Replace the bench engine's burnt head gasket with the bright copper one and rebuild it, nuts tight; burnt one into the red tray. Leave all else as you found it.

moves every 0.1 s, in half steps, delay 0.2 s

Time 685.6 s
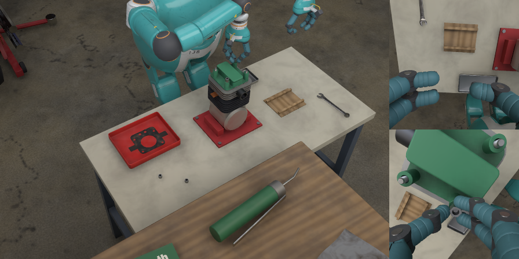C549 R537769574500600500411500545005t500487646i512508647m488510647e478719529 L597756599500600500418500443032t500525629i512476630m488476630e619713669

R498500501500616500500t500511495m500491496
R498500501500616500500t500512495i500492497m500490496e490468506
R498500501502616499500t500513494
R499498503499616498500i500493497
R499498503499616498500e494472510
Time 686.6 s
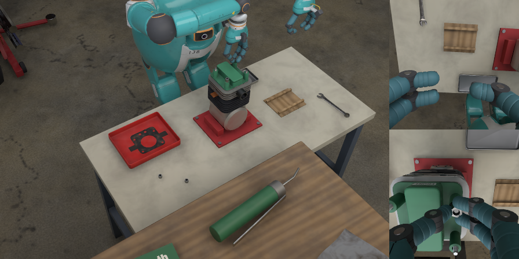C549 R536769574500600500585500552000t500490645i512506646m488508646e474705533 L597756599500600500418500443032t500525629i512476630m488476630e619713669

R502498503502616499500e497472515
R502500503499616498500
R503500501499616498500e495466519
R503500501500616500500
R503500501500616500500e497466523
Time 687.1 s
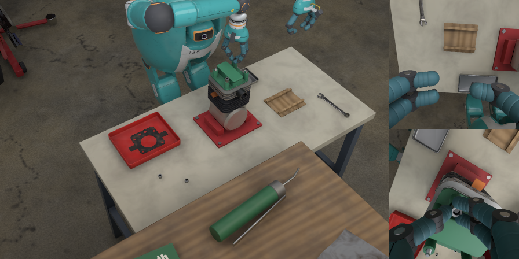C549 R536769575500600500587500450000t500490645i512506646m488508646e473698537 L597756599500600500418500443032t500525629i512476630m488476630e619713669

R503500501500616500500
R503500501499614498500
R501500502499616498500e497466527
R500500500500616500500
R500500500500608500500e501468530
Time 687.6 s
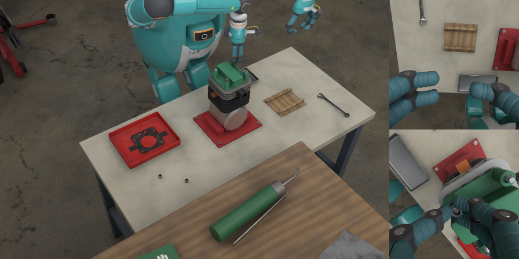C549 R536769575500600500498500400000t500490645i512506646m488508646e472690543 L597756599500600500418500443032t500525629i512476630m488476630e619713669

R500500500500568500500
hold
R498500501500504500500t500510495i500494497
Rt500512495i500493497m500489495
hold
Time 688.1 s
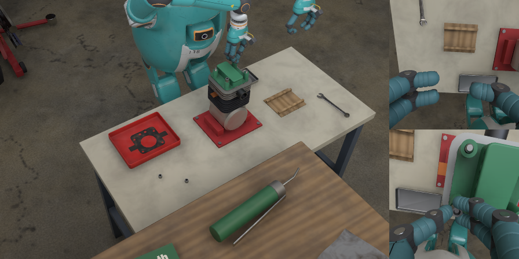C549 R537769575500600500432500427000t500490645i512507646m488508646e472683548 L597756599500600500418500443032t500525629i512476630m488476630e619713669

Rt500509496i500495498m500492497
R498500501500498500500t500503499i500498499m500497499
R498500501500496500500t500499500i500501500m500501500
R498500501500494500500t500498500i500502500m500502500
R498500501501486502500t500497500i500503500m500503500
R498500501501450502500t500496500i500504500m500504500
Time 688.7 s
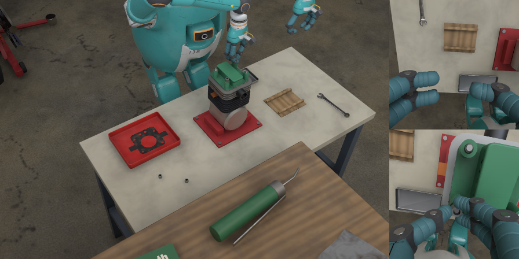C549 R537769575500600500432500427002t500489646i512507646m488509647e472683548 L597756599500600500418500443032t500525629i512476630m488476630e619713669

R497500502500410500500t500495500i500508500m500506500e499524478
R497500502500392500500i500508500
R497500499500388500500i500507500m500503500
R499500498500388500500i500502501e500530477
R499500498500388500500
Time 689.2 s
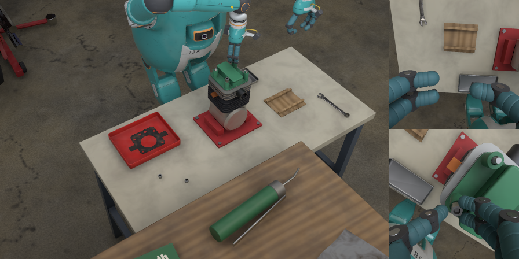C549 R536769575500600500482500402014t500484646i512515646m488515647e472688544 L597756599500600500418500443032t500525629i512476630m488476630e619713669

R499498498501388502500
R499500498501388502500i500499500e502528480
R499500498500388500500
R499500498500388500500
R501502497501388502500e503528485
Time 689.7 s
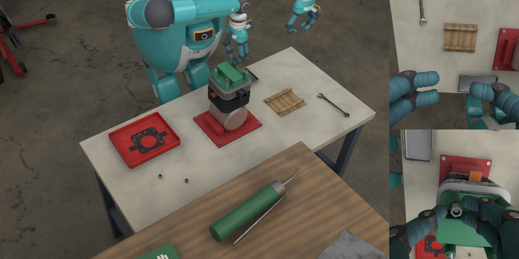C549 R536769575500600500576500435016t500483646i512517647m488516647e473696538 L597756599500600500418500443032t500525629i512476630m488476630e619713669

R501500497500388500500
R501500497500388500500
R501500497500388500500e505526488
R502500499501388502500
R502498499498388501500
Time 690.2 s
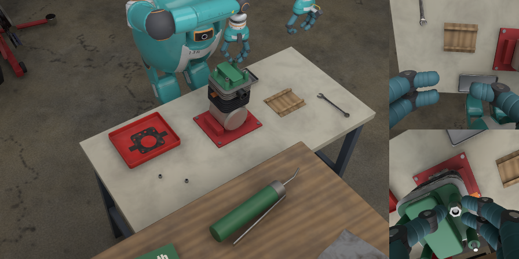C549 R536769574500600500595500532016t500483646i512517647m488516647e473704533 L597756599500600500418500443032t500525629i512476630m488476630e619713669

R502502499498388501500e507524492
R502500499500388500500t500505500i500495500m500495500
R500500500501386502500i500494500
R501500502501394502500t500505500m500495500e509522495
R503502501500434500500t500505500i500494500m500494500
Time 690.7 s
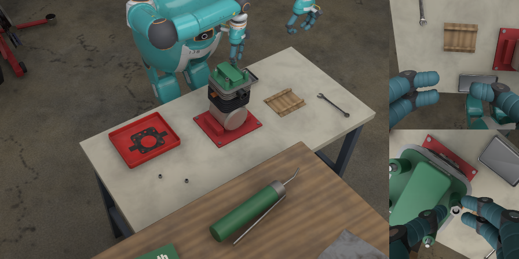C549 R536769574500600500521500598015t500484646i512516647m488515647e475711531 L597756599500600500418500443032t500525629i512476630m488476630e619713669

Rt500500499i500494500m500495500
R500500500500508500500t500499500i500494500m500494500
R498500501500528500500t500504499i500497499m500498499
R499500498500558500500t500510496i500495497m500496497
R499500498500586500500t500515494i500493496m500493496
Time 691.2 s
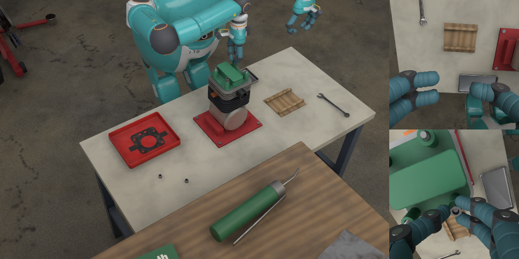C549 R536769574500600500474500597005t500487646i512509648m488509647e476714530 L597756599500600500418500443032t500525629i512476630m488476630e619713669

R498500501500600500500m500492496e495474507
R499498503499604498500t500509496i500494497m500493497
R499498503499604498500t500509496
R499500503500604500500e494474510
R499498503500604500500i500495498
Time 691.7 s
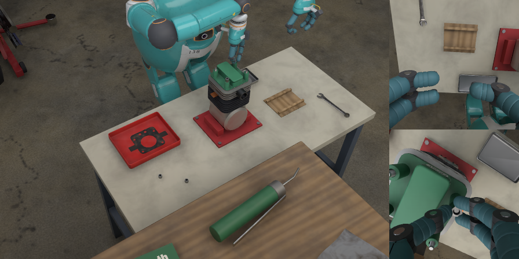C549 R536769574500600500547500588001t500490645i512508646m488508646e475709531 L597756599500600500418500443032t500525629i512476630m488476630e619712669

R500498504500604500500t500510496m500493497
R502496503499602498500t500507497e493470511
R502498503499596498500t500509496i500496498
R501498502499562498500t500511495i500494497m500493497
Rt500512494i500493497m500491496
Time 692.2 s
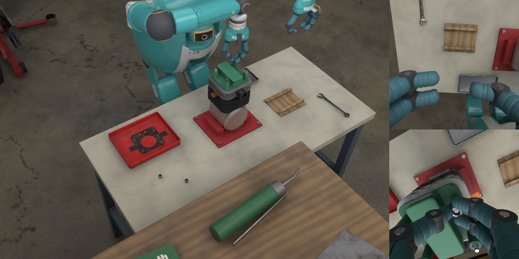C549 R535769574500600500599500512000t500491645i512506646m488507646e473703534 L597756599500600500418500443032t500525629i512476630m488476630e619713669

hold
hold
R503498501500520500500
R503498501500540500500
R503498501500548500500e498484508
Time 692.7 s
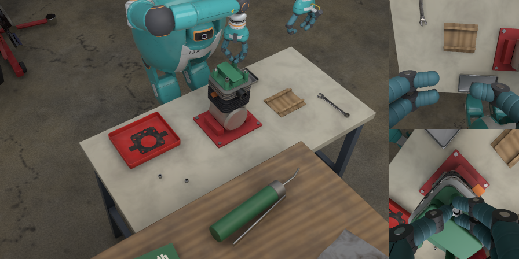C549 R535769575500600499599500483000t500490645i512506646m488507646e473701535 L597756599500600500418500443032t500525629i512476630m488476630e619713669

R503500501500548500500
R503500501500548500500
R503498501500550500500
R503498501499550498500
R503500501499548498500e494480510
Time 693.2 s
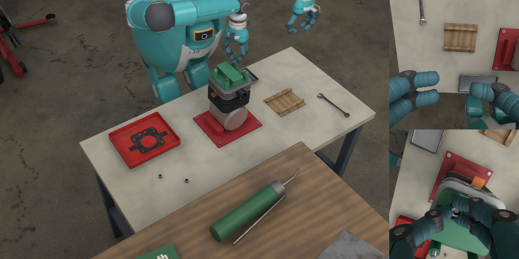C549 R536769575499600500585500447000t500490645i512506646m488507646e473698537 L597756599500600500418500443032t500525629i512476630m488476630e619713669

R503498501502548499500
R503498501500550500500
R503500501500550500500
R503498501500548500500
R502498499500548500500
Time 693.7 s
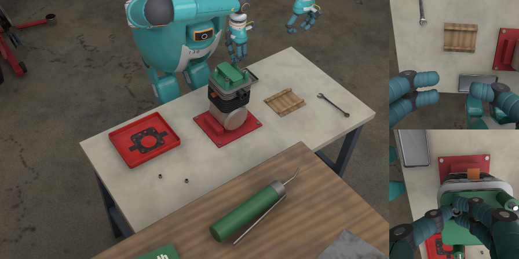C549 R536769575500600500549500413000t500490645i512506646m488507646e473693540 L597756599500600500418500443032t500525629i512476630m488476630e619713669

R502500499499548498500
R500500500499548498500e498482513
R500500500500548500500
R500500500501550502500
R502500499500550500500t500507497i500497498m500493497
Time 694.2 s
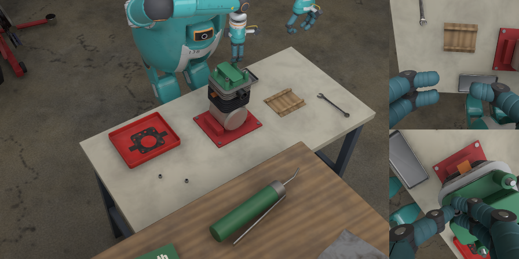C549 R536769575500600500510499401000t500492644i512505645m488507646e472691542 L597756599500600500418500443032t500525629i512476630m488476630e619713669

R500500500500548500500e499484514
R500500500500546500500t500509496i500496498m500491496
R499500498500536500500t500511495i500495498m500490496
R499502498500524500500i500494498
R500500500500494500500i500495498
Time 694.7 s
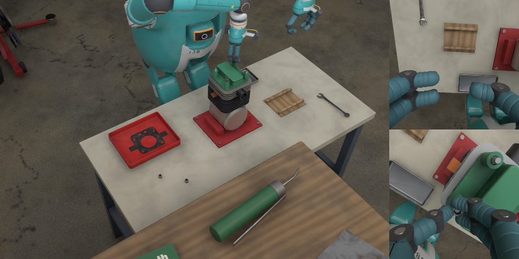C549 R537769575500600500466500406000t500491645i512504645m488509646e472687545 L597756599500600500418500443032t500525629i512476630m488476630e619713669

hold
hold
hold
hold
R499502498500498500500t500508497i500497499m500493497
R499502498500496500500t500502499i500499499m500498499
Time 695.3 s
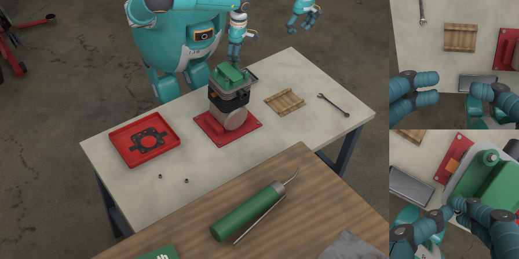C549 R537769575500600499463500407000t500491645i512503645m488510647e472687545 L597756599500600500418500443032t500525629i512476630m488476630e619713669

R500502500500492500500t500499500i500501500m500501500
R500500500500492500500t500498500i500503500m500502500
R498488501501494502500t500497500i500504501m500503500
R498474501t500495500i500508501m500505500
R498464501t500489500i500517501m500511499
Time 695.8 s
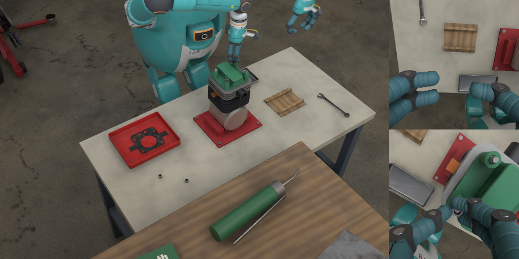C549 R537769575500600499467500405002t500489645i512504645m488512647e472687545 L597756599500600500418500443032t500525629i512476630m488476630e619713669

R500466500i500515501m500509499
R502478499
Rm500502500
hold
hold
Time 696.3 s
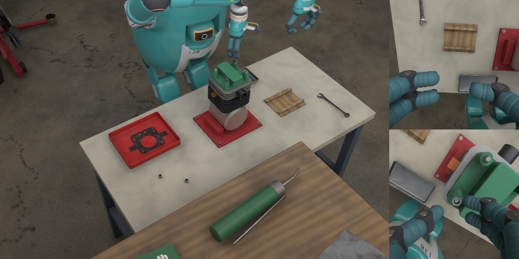C549 R537761575500600500468500405026t500478645i512520646m488521646e470685545 L597756599500600500418500443032t500525629i512476630m488476630e619713669

R491500484500490500500t500501500
R481500463500478500500t500504499i500498500m500497499
R467502434500464500500t500501500i500499500m500499500e450518469
R456502412500450500500e432526463
R446502395500438500500e420538456
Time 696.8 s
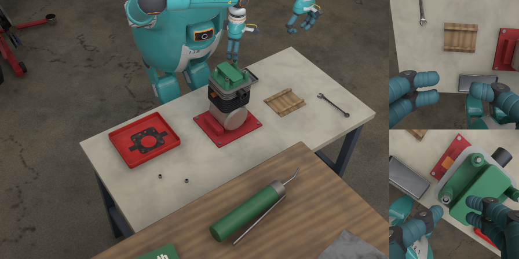C549 R533761568500600500483500401024t500479645i512521646m488521646e464688541 L597756599500600500418500443032t500525629i512476630m488476630e619713669

R441502382500432500500e416546458
R438500376500428500500t500499500e415544468
R439506378499428503500e426544476
R441516382498424501500e438544480
R443534385498422501500e444544483
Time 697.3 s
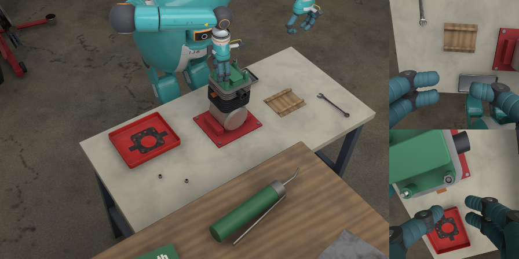C549 R519762540500600500537500407026t500478645i512521646m488521647e447697533 L597756599500600500418500443032t500525629i512476630m488476630e619713669

R446560395500422500500e456548484 L500502500
R453584407501422502500e468550484
R460600419498424501500e479550484
R465608428498426501500e487550485
R467610431500426500500e491552484
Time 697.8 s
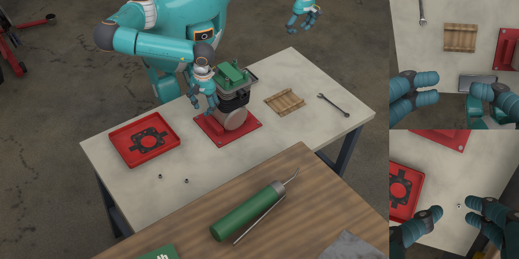C549 R505777511500600501589500454026t500478645i512521646m488521647e433709528 L597756599500600500418500443032t500525629i512476630m488476630e619713669

R466612432500428500500e497550483
R467614434499428498500
R469614437500428500500
R475606448500434500500
R482596460499442498500
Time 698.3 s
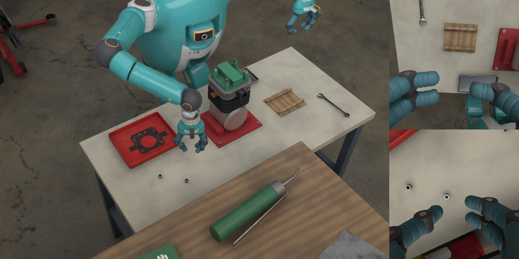C549 R496807493500600501598500519026t500478645i512521646m488521647e432724524 L597756599500600500418500443032t500525629i512476630m488476630e619713669

R488572475499458498500
R494546485497472499500e510522497
R497522495e508506498
R499506498500496500500
hold
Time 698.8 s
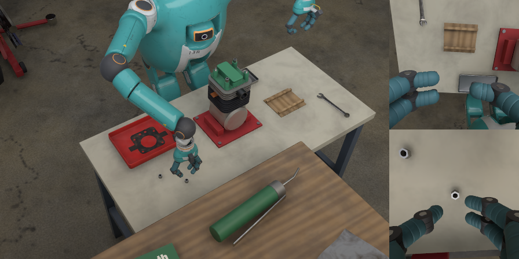C549 R492827485500600500583500556026t500478645i512521646m488521647e435736521 L597756599500600500418500443032t500525629i512476630m488476630e619713669

hold
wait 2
R501514502
R500528504
R500538504
R499540503
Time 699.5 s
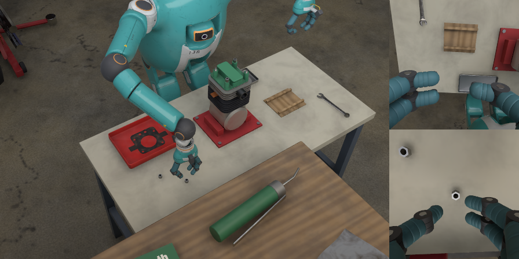C549 R492828485500600500583500556026t500478645i512521646m488521647e436737521 L597756599500600500418500443032t500525629i512476630m488476630e619713669

R501536502
R501530502t500504500i500497500m500496500
R500522500t500505500i500496500m500495500
R500516500m500495500
R500508500t500505500i500496500m500495500
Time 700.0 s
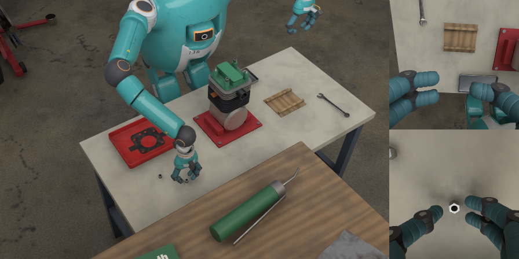C549 R492838486500600500583500556023t500479645i512520646m488520647e438743521 L597756599500600500418500443032t500525629i512476630m488476630e619713669

Rt500505500i500496500m500495500
Ri500496500m500495500
Rt500505500i500496500m500495500
Rt500505500i500496500m500495500
Ri500496500m500495500
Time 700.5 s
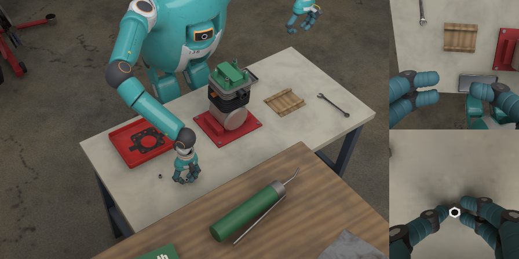C549 R492840486500600500583500556011t500486645i512515646m488513647e438743521 L597756599500600500418500443032t500525629i512476630m488476630e619713669

R500500500t500505500i500496500m500495500
R500490500500498500500t500499500i500496500m500500499
R501474502500496500500t500502499i500499500m500498499
R505450504500484500500t500505498i500498499m500496498e492468502
R508432509502470499500t500509496i500496498m500494498e490458503
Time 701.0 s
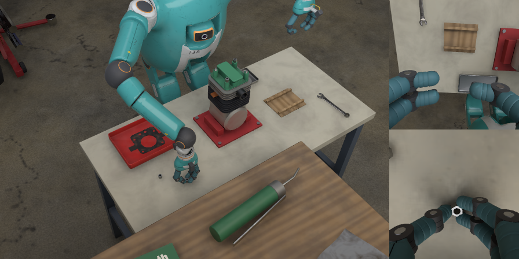C549 R492839486500600500582500557004t500489646i512511647m488509647e438743521 L597756599500600500418500443032t500525629i512476630m488476630e619713669

R511408515502454499500t500510496i500494498m500493498
R516392523500442500500i500494497
R525380532500434500500m500493497
R532382544501432502500t500507497i500494497
R539384552501432502500e505448509
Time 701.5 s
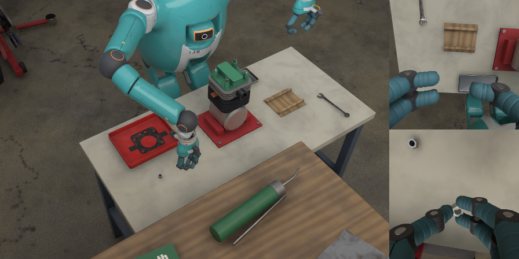C549 R495818489501600500560500580001t500491645i512510646m488509647e433732522 L597756599500600500418500443032t500525629i512476630m488476630e619713669

R542388557500434500500
R543390558500434500500
R545390559502434499500
R546394561503432501500
R549400566501430502500e537458509
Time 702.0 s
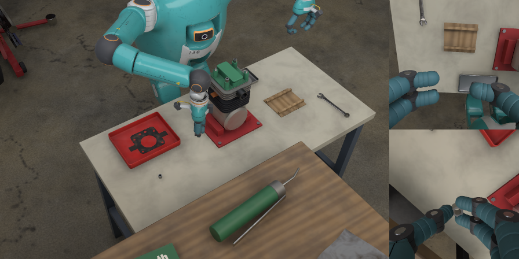C549 R505787503500600500501500600001t500491645i512510646m488508646e433719524 L597756599500600500418500443032t500525629i512476630m488476630e619713669

R557416576500428500500e547458510
R567434588500426500500
R575462598501428502500
R579478602502430499500
R580496604502432499500e587492510
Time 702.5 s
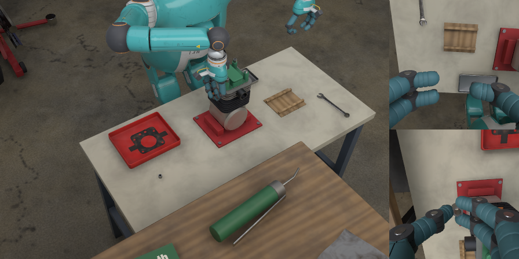C549 R519763522500600500440500580001t500491645i512510646m488508646e445710526 L597756599500600500418500443032t500525629i512476630m488476630e619713669

R579500605502434499500e589488518
R572500597500440500500
R562502584500448500500
R546504561502462499500
R531508538502476499500
